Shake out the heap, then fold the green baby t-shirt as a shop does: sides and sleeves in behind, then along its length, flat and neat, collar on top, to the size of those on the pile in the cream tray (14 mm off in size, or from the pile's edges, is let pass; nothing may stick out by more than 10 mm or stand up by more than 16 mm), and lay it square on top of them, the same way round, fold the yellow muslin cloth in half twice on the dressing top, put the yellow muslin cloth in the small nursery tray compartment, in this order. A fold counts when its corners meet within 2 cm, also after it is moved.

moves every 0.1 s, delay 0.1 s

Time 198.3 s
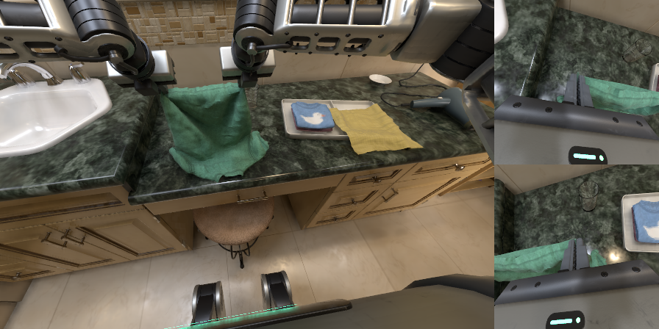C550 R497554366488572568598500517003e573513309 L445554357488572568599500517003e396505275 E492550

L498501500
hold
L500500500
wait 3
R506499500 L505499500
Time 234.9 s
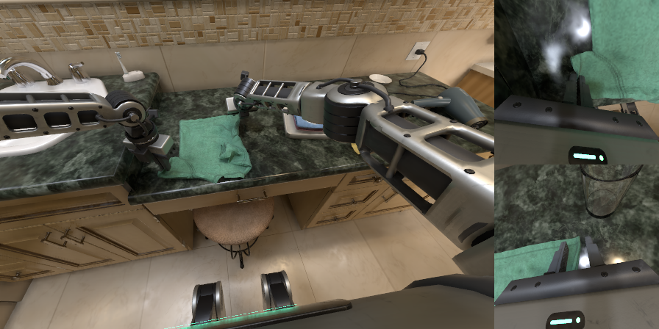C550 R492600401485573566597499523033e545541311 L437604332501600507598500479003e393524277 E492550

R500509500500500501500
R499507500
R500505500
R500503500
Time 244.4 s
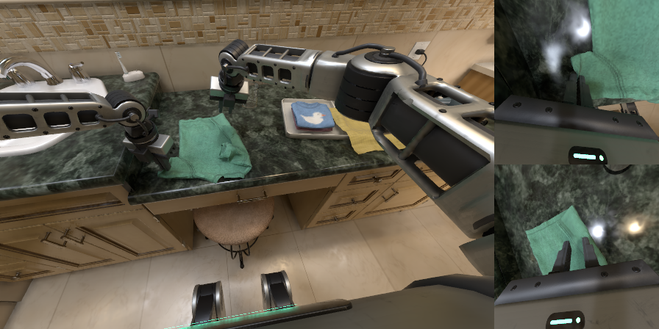C550 R483584381477590536597523506023e550530313 L437604332501600507598500479003e393524276 E492550

R519497496488510503500
R516498496489509503500
R513498496491508502500
R511499497493507501500
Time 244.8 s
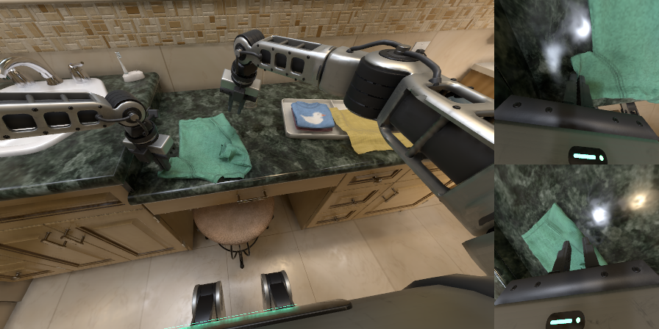C550 R491583379476594524595527488023e553530313 L437604332501600507598500479003e393524276 E492550

R506499498496504501500
hold
hold
R500500500
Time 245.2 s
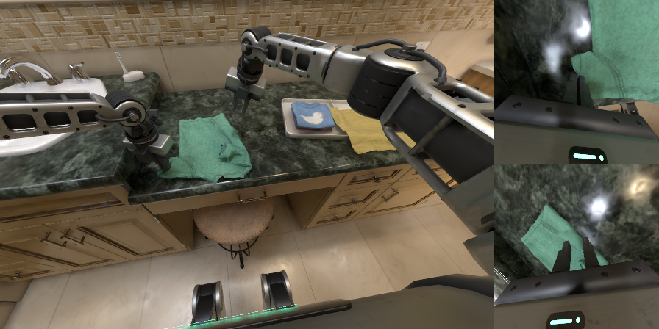C550 R493582378476595520594527482023e554529313 L437604332501600507598500479003e393524276 E492550

R500500499499500500503
R502502494497503500500
R503505488495507500500
R506508484492510500500
R507508481491511500500
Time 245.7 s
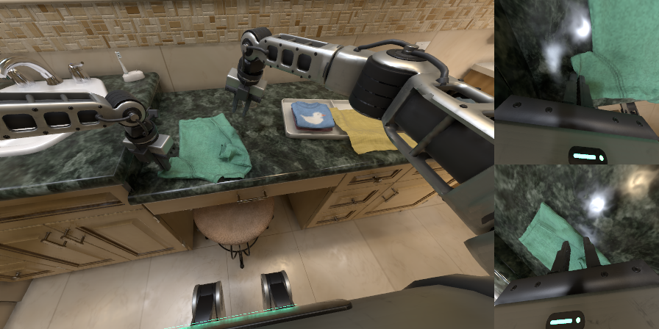C550 R494584375477596517593526474026e556530313 L437604332501600507598500478003e393524276 E492550

R507509478490512500500
R507509476489513499500
R507510476489514499500e511500499
R507510477490515499500
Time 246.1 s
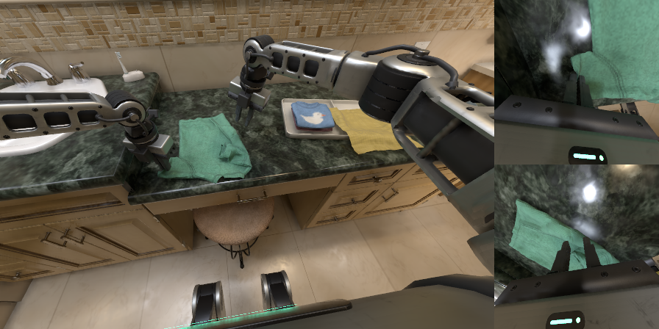C550 R497588365480598506586520453026e561531313 L437604332501600507598500479003e393524276 E492550

R507510478491515498500
R506510481491514498500
R504510485493514498500
R503510489495514498500
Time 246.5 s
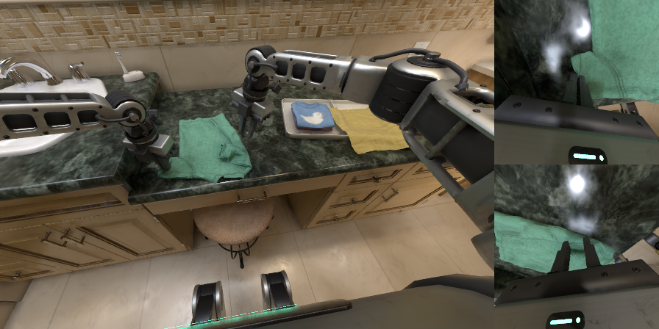C550 R500592357483598497574511434026e565532312 L437604332501600507598500479003e393524276 E492550

R501511492496514498500
R499511495497514498500
R497511497498514498500
R496512497498515498500
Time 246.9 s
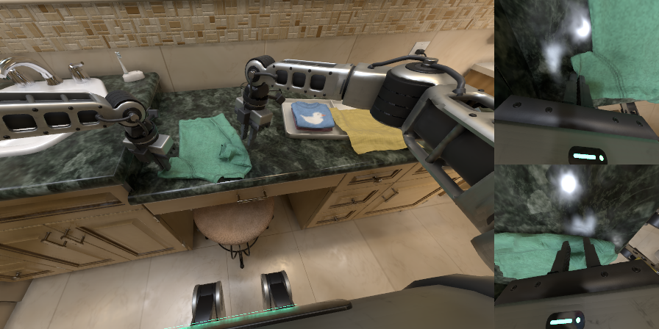C550 R500597354485599495559505419026e565534312 L437604332501600507598500479003e393524276 E492550

R496512497498514498500
R495511497499512498500
R494508498500509499500
R493505497500506500500
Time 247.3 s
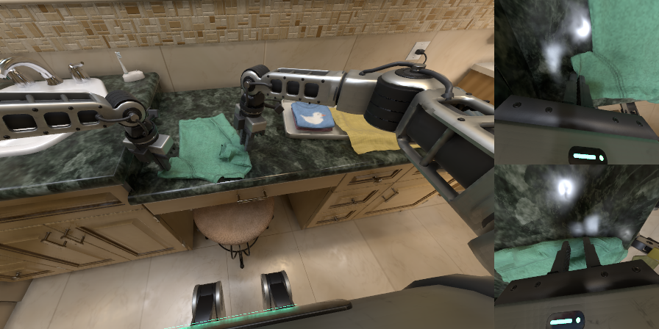C550 R498601352487599496542502409026e563536312 L437604332501600507598500479003e393524276 E492550

R493503497499503500500
R492502496
R491501496
R490501496
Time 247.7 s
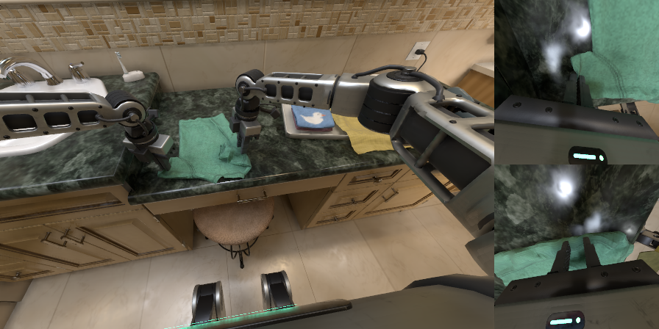C550 R495603351487599496538501408026e560537312 L437604332501600507598500479003e393524276 E492550

R490501497
R489501497
R488501496
R488501496
